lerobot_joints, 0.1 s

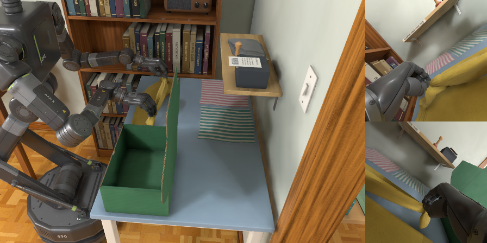R joints 44 16 -86 101 -27 -92 91, 479 -10 830, 55 -9 -83, 82 -12 56, 0, tips 15 50 120, 20 59 126, 4 57 126, -12 51 122, -28 53 109. L joints -1 26 -1 106 18 -31 9, 519 306 834, 56 -4 -83, -83 5 -56, 0, tips 16 -52 120, 23 -59 126, 4 -52 124, -12 -50 122, -27 -52 109. Torso joints 309. Base. Camera 605 -1078 1623, 1 78 -62, 100 0 1
{"right_j1.pos": 44.0, "right_j2.pos": 16.0, "right_j3.pos": -85.6, "right_j4.pos": 100.9, "right_j5.pos": -27.5, "right_j6.pos": -91.8, "right_j7.pos": 91.4, "right_grip.pos": 0, "right_thumb_x.pos": 15.1, "right_thumb_y.pos": 50.1, "right_thumb_z.pos": 120.3, "right_index_x.pos": 20.5, "right_index_y.pos": 59.4, "right_index_z.pos": 126.0, "right_middle_x.pos": 4.2, "right_middle_y.pos": 56.8, "right_middle_z.pos": 125.5, "right_ring_x.pos": -12.3, "right_ring_y.pos": 51.1, "right_ring_z.pos": 121.8, "right_little_x.pos": -27.7, "right_little_y.pos": 52.9, "right_little_z.pos": 109.5, "left_j1.pos": -0.8, "left_j2.pos": 26.0, "left_j3.pos": -1.2, "left_j4.pos": 106.1, "left_j5.pos": 18.0, "left_j6.pos": -30.7, "left_j7.pos": 9.1, "left_grip.pos": 0, "left_thumb_x.pos": 15.9, "left_thumb_y.pos": -51.5, "left_thumb_z.pos": 119.8, "left_index_x.pos": 22.8, "left_index_y.pos": -58.9, "left_index_z.pos": 125.9, "left_middle_x.pos": 3.5, "left_middle_y.pos": -51.7, "left_middle_z.pos": 123.6, "left_ring_x.pos": -12.3, "left_ring_y.pos": -49.5, "left_ring_z.pos": 121.8, "left_little_x.pos": -27.5, "left_little_y.pos": -52.4, "left_little_z.pos": 109.5, "t1.pos": 309.5, "forward.pos": 0.0, "left.pos": 0.0, "turn_left.pos": 0.0}

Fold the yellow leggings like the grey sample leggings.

{"right_j1.pos": 42.7, "right_j2.pos": 15.8, "right_j3.pos": -87.6, "right_j4.pos": 99.9, "right_j5.pos": -31.2, "right_j6.pos": -92.1, "right_j7.pos": 93.6, "right_grip.pos": 0, "right_thumb_x.pos": 21.0, "right_thumb_y.pos": 78.7, "right_thumb_z.pos": 101.1, "right_index_x.pos": 19.8, "right_index_y.pos": 33.1, "right_index_z.pos": 113.7, "right_middle_x.pos": 4.9, "right_middle_y.pos": 44.6, "right_middle_z.pos": 119.5, "right_ring_x.pos": -12.3, "right_ring_y.pos": 51.0, "right_ring_z.pos": 121.8, "right_little_x.pos": -27.7, "right_little_y.pos": 52.9, "right_little_z.pos": 109.5, "left_j1.pos": -3.4, "left_j2.pos": 26.9, "left_j3.pos": -1.2, "left_j4.pos": 105.3, "left_j5.pos": 19.3, "left_j6.pos": -24.8, "left_j7.pos": 8.4, "left_grip.pos": 0, "left_thumb_x.pos": 21.1, "left_thumb_y.pos": -78.3, "left_thumb_z.pos": 101.7, "left_index_x.pos": 19.9, "left_index_y.pos": -33.1, "left_index_z.pos": 113.6, "left_middle_x.pos": 4.6, "left_middle_y.pos": -43.8, "left_middle_z.pos": 119.3, "left_ring_x.pos": -12.3, "left_ring_y.pos": -49.5, "left_ring_z.pos": 121.8, "left_little_x.pos": -27.4, "left_little_y.pos": -52.3, "left_little_z.pos": 109.5, "t1.pos": 309.4, "forward.pos": 0.0, "left.pos": 0.0, "turn_left.pos": 0.0}
